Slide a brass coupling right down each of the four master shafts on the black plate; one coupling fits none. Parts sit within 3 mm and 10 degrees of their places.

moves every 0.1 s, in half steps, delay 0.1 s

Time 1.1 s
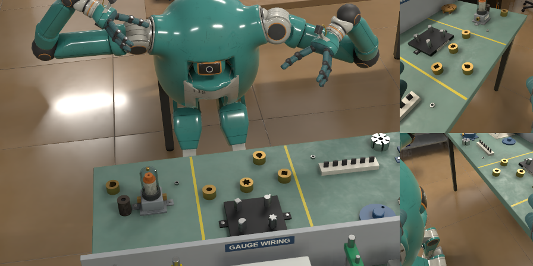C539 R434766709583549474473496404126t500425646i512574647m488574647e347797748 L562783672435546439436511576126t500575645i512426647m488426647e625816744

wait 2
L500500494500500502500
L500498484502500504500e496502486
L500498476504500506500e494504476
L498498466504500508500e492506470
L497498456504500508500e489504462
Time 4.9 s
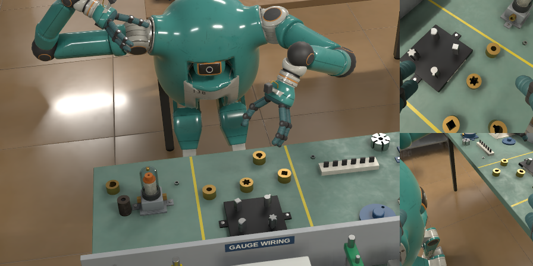C539 R434766709583549474473496404126t500425646i512574647m488574647e347797748 L528790612452576457433500575106t500562646i512439647m488439647e593787687

L501552564514516482500t500494500i500511500m500511500
L501552564514516482500t500494500i500511500m500511500
L501554564512516482500t500493500i500511500m500511500
L501558560512518482500t500492500i500511500m500511500
L499560546512516484500t500491500i500512500m500512500
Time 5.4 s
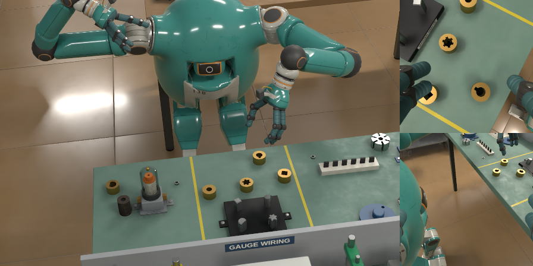C539 R434766709583549474473496404126t500425646i512574647m488574647e347797748 L528805630460588473445501584080t500553646i512456647m488456647e598790691

L498562530510514484500t500491500i500505500m500505500
L498556516508512486500t500491500i500505500m500505500
L498542506506510490500t500491500i500503500m500503500
L500526500502506494500t500500499i500502500m500502500
Lt500491498i500510498m500510498
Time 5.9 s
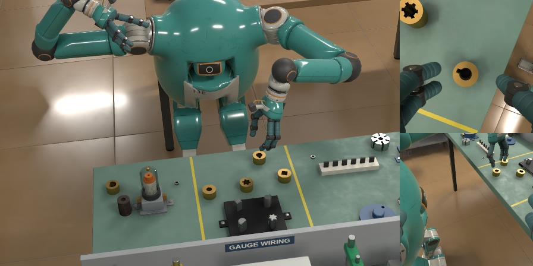C539 R434766709583549474473496404126t500425646i512574647m488574647e347797748 L528820638469594486457500590057t500540646i512466647m488466647e597794691

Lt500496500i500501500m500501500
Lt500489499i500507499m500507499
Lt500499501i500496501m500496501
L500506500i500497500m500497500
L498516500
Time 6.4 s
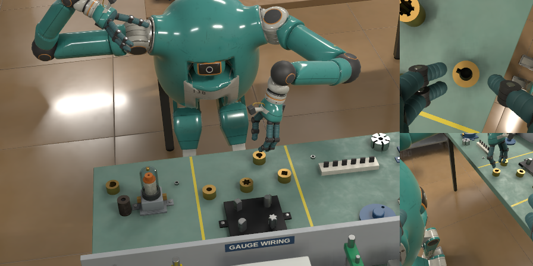C539 R434766709583549474473496404126t500425646i512574647m488574647e347797748 L528822637470594486457500590043t500531645i512472646m488472646e597795691

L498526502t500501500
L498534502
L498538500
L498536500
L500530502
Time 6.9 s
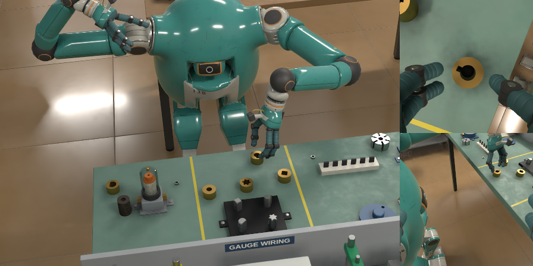C539 R434766709583549474473496404126t500425646i512574647m488574647e347797748 L528829637471594486457500590049t500533646i512468646m488468646e598798692

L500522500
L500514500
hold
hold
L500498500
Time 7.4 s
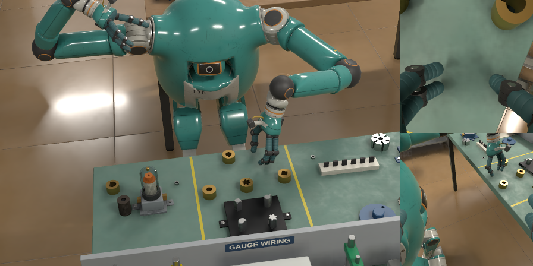C539 R434766709583549474473496404126t500425646i512574647m488574647e347797748 L528834638471594486457500590049t500533646i512468646m488468646e598801693

L500482500
L500464500
L500448500
L496442500
L472452504500502500500
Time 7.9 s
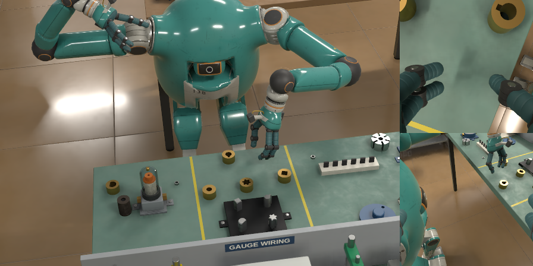C539 R434766709583549474473496404126t500425646i512574647m488574647e347797748 L528827638470594486457500590049t500533646i512468646m488468646e598798692

L444472509500504500500
L428488511500506500500
L426498511500506500500
L432508511500506500500
L444514509
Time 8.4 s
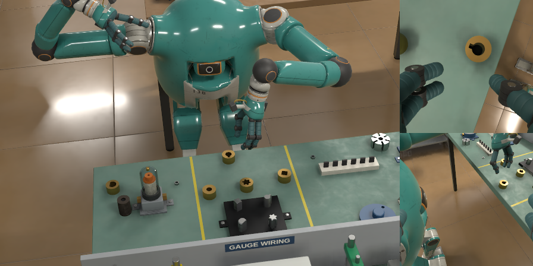C539 R434766709583549474473496404126t500425646i512574647m488574647e347797748 L513820640470594487461500592049t500533646i512468646m488468646e588794685

L468522506500504502500
L490526502
L500518500
L500506500
hold
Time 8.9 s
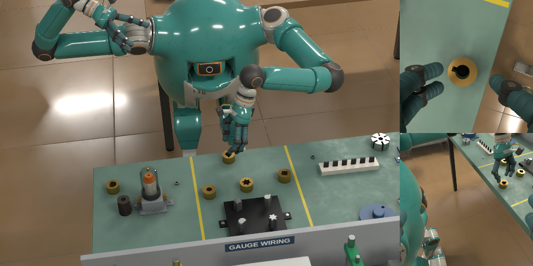C539 R434766709583549474473496404126t500425646i512574647m488574647e347797748 L506825641469594488463500593049t500533646i512468646m488468646e584797682

hold
L496520496
L494540492
L494544494
L498536498
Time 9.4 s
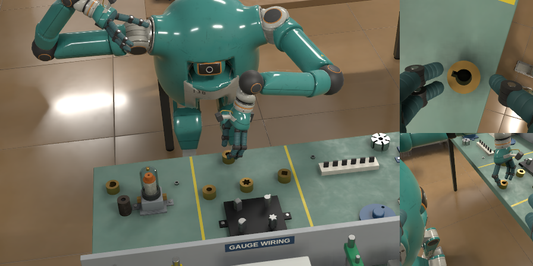C539 R434766709583549474473496404126t500425646i512574647m488574647e347797748 L505831640469594488463500593049t500533646i512468646m488468646e583799683

L500520500
L500508500
hold
hold
Lt500496500i500504500m500504500
Lt500495500i500505500m500505500
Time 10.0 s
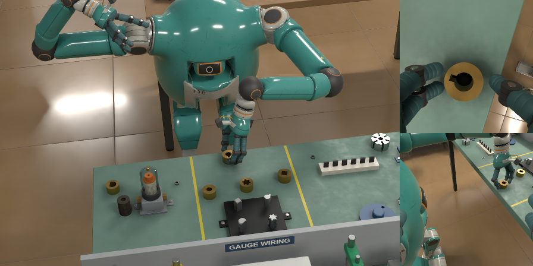C539 R434766709583549474473496404126t500425646i512574647m488574647e347797748 L504835640469594488463500593049t500533646i512468646m488468646e583802683

Lt500495500
Lt500495500i500505500m500505500
Lt500495500i500505500m500505500
Lt500495500i500505500m500505500
Lt500495500i500505500m500505500
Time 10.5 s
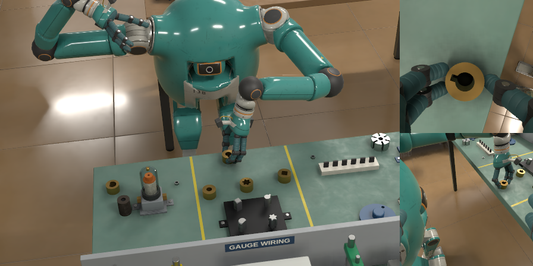C539 R434766709583549474473496404126t500425646i512574647m488574647e347797748 L505835640469594488463500593035t500526646i512474647m488474647e583802683

Lt500493498i500504499m500504499
Lt500480492i500514495m500514495
Lt500469485i500524491m500524491
L500496500t500466483i500526490m500526490
L500476500i500527489m500527489
L502452498
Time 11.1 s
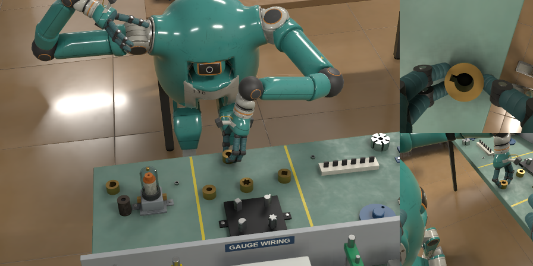C539 R434766709583549474473496404126t500425646i512574647m488574647e347797748 L505834640469594488463500593030t500523645i512476646m488476646e583802683

L510434498500498500500
L524426496500492500500
L552440493500486500500
L580460491500482500500
L596478489500478500500
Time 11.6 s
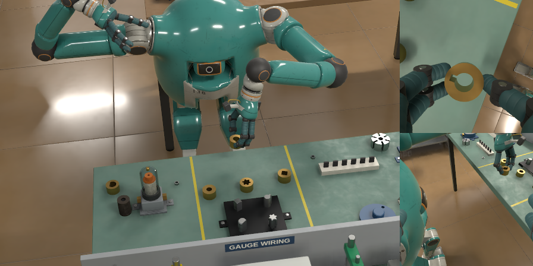C539 R434766709583549474473496404126t500425646i512574647m488574647e347797748 L513818639470594486457500590030t500523645i512476646m488476646e586793683

L600488487500478500500
L600492487500478500500
L598492487500478500500
L598490487500478500500
L598492487500478498500
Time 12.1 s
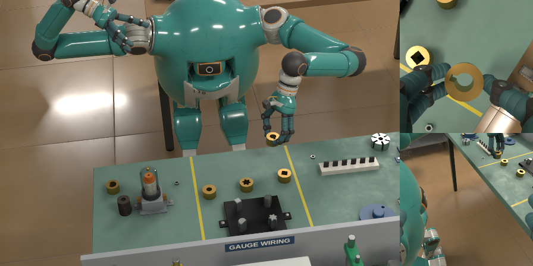C539 R434766709583549474473496404126t500425646i512574647m488574647e347797748 L540815635473594479439500579030t500523645i512476646m488476646e602791695

L598492487500478498500
L600492487502478500500
L600490487500478500500
L598492489500480498500
L590492489500480498500
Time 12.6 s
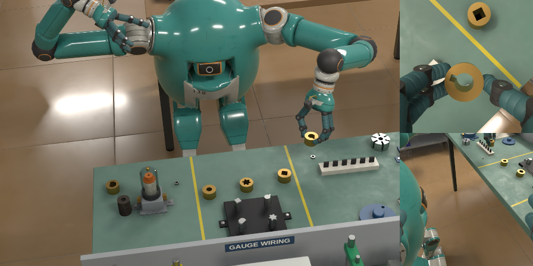C539 R434766709583549474473496404126t500425646i512574647m488574647e347797748 L568813632478594475424500564030t500523645i512476646m488476646e612788706

L578492491500482500500
L562492493500486500500
L544494495500490500500
L522498496
hold
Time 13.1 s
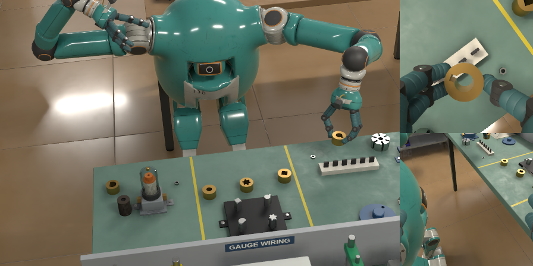C539 R434766709583549474473496404126t500425646i512574647m488574647e347797748 L586811630482594472416499554030t500523645i512476646m488476646e616786712

L500498500500500498500
hold
B500500499
B503499492
B509497479
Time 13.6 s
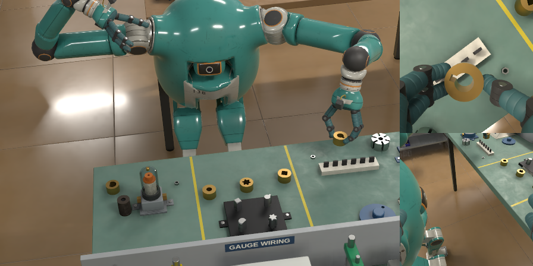C539 R434766709583549474473496404126t500425646i512574647m488574647e347797748 L586812630482594472416500554030t500523645i512476646m488476646e616786711

L498500498 B515495464
B520493451
B524491441
B527490434
B528489429
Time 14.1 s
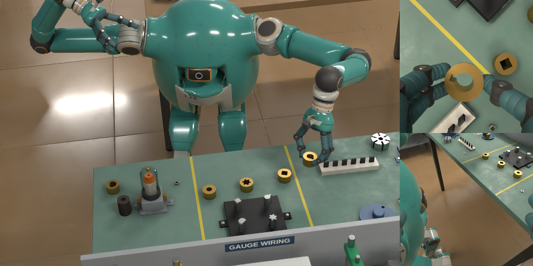C539 R421766709578549460457496410126t500425646i512574647m488574647e343797760 L557812605478594476426500568030t500523645i512476646m488476646e603786684

B528489429
B527490432
B525491438
B521492447
B516494459
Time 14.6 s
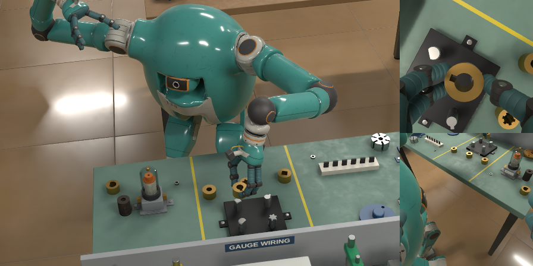C539 R402766712565549442435496424126t500425646i512574647m488574647e339797783 L507812577472595482446500584030t500523645i512476646m488476646e571786641

B511496473
B505498488
hold
hold
hold
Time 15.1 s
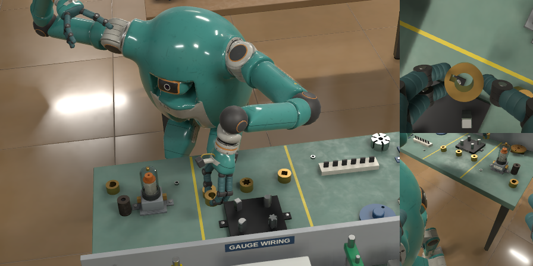C539 R397766714561549438430496429126t500425646i512574647m488574647e340797790 L492812572471594484452500588030t500523645i512476646m488476646e558786629

hold
hold
hold
hold
L507498505500484500500
L517496511500466500500
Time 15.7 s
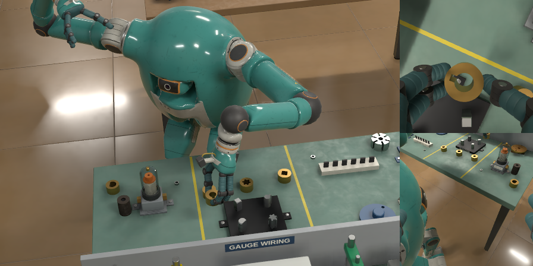C539 R397766714561549438430496429126t500425646i512574647m488574647e340797790 L493812572471594484452500588030t500523645i512476646m488476646e558786629

L525496516498452501500
L530496518498442501500
L534496521500434500500
L535494522500430500500
L535494522500428500500
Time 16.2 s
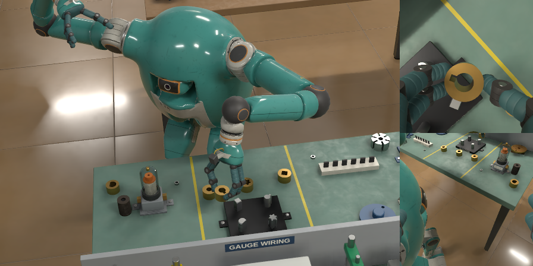C539 R397766714561549438430496429126t500425646i512574647m488574647e340797790 L500811576482594472417501556030t500523645i512476646m488476646e565783634

L535494522500426500500
L535494520501426502500
L535494520501426502500
L536496522500428500500
L535496520500428500500t500469485i500528489e496484500
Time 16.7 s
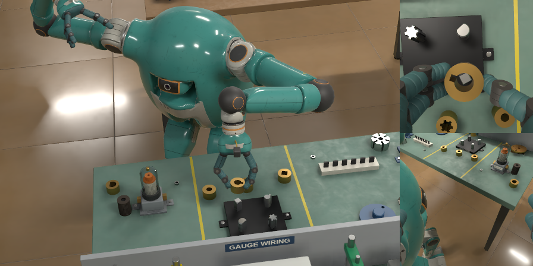C539 R397766714561549438430496429126t500425646i512574647m488574647e340797790 L510810582504595468401500490030t500523645i512476646m488476646e568780636

L535496520500426500500e496476502
L534494521500428500500e497472504
L532494517500434500500e497474504
L528494515501440502500e496480502
L523498513501452502500e499486503
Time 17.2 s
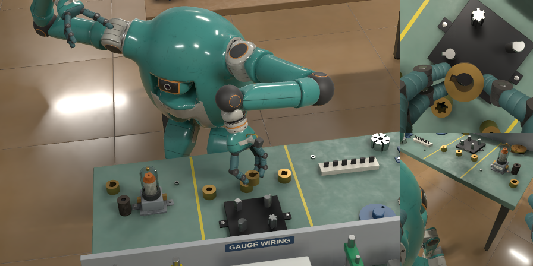C539 R397766714561549438430496429126t500425646i512574647m488574647e340797790 L520809588523595478429501430030t500523645i512476646m488476646e567775637

L518498509500468500500e500484504
L509498504500484500500
hold
hold
L512518489502498499500
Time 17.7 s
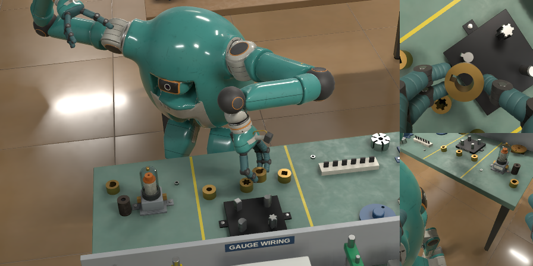C539 R397766714561549438430496429126t500425646i512574647m488574647e340797790 L524809590527595485450501413030t500523645i512476646m488476646e568772638

L525536478
L526542477499498498500
L522540482499498498500
L512532489500498500500
L504520498
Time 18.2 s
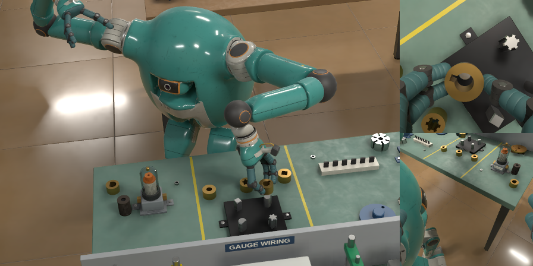C539 R397766714561549438430496429126t500425646i512574647m488574647e340797790 L529818585529595486452502412030t500523645i512476646m488476646e569774639

L501508502
hold
hold
L498498501
L496500502501500502500
L496504502504500503500
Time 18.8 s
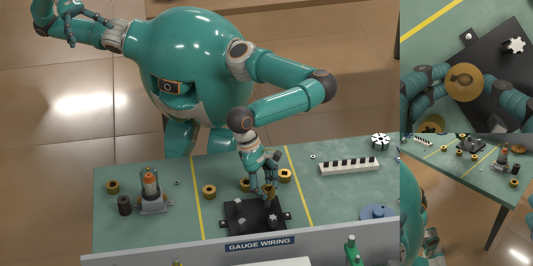C539 R397766714561549438430496429126t500425646i512574647m488574647e340797790 L530821585529595487452502412030t500523645i512476646m488476646e570775639

L498508501
L498510501
L498510501
L500508500
L500508500
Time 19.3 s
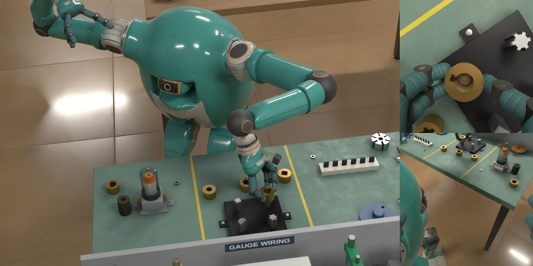C539 R397766714561549438430496429126t500425646i512574647m488574647e340797790 L529824585528595488452503412030t500523645i512476646m488476646e570775639

L500510500
L500510500
L500510500
L499510503
L499510503
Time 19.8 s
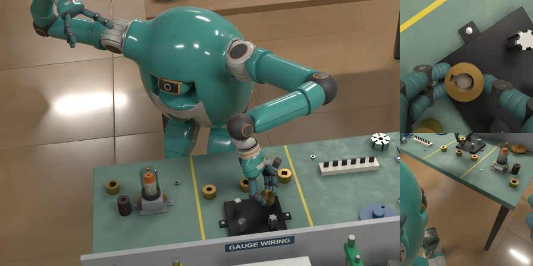C539 R397766714561549438430496429126t500425646i512574647m488574647e340797790 L529827585528595488452503412030t500523645i512476646m488476646e570776639

L500508500
L500508500
L500510500
L500510500
L498510501
